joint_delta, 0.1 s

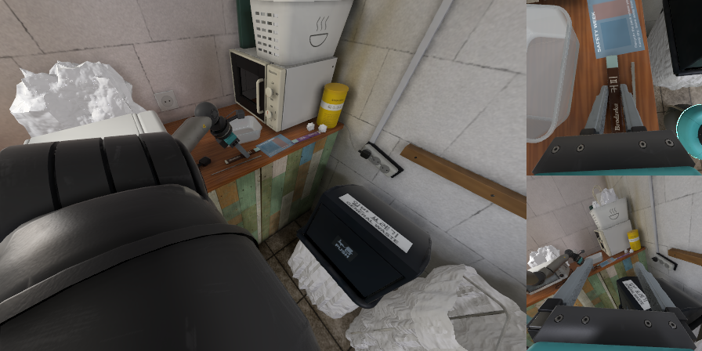R joints 14 49 -4 122 -65 50 -22, 395 -87 1097, 36 93 -7, 84 -35 -40, 80. L joints -14 48 40 84 -117 77 -34, 328 558 830, 49 -2 -87, -4 -100 0, 22. Torso joints 231. Camera 57 64 1281, 41 56 -72, 81 -59 0

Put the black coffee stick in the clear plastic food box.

L497504504506502506505497
